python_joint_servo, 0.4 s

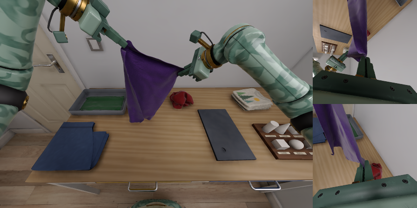R joints 75 39 -49 111 94 -91 9, 555 -108 366, 54 49 -68, 84 -31 44, 2. L joints 88 31 -37 101 118 -117 -150, 536 110 487, 45 -53 -72, 88 41 25, 2. Torso joints 341. Base. Head 0 46. Camera 146 0 599, 70 0 -72, 0 -100 0
right.servo_j([1.315, 0.686, -0.859, 1.942, 1.636, -1.585, 0.158])
right.gripper.move(0.002)
left.servo_j([1.530, 0.534, -0.652, 1.758, 2.064, -2.047, -2.625])
left.gripper.move(0.002)
torso.move(0.341)
base.move(0.000, 0.000, 0.000)
head.move(-0.001, 0.800)

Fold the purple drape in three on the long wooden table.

right.servo_j([1.481, 0.656, -0.916, 1.864, 1.761, -1.754, 0.117])
left.servo_j([1.445, 0.513, -0.570, 1.738, 2.015, -2.047, -2.912])
left.gripper.move(0.000)
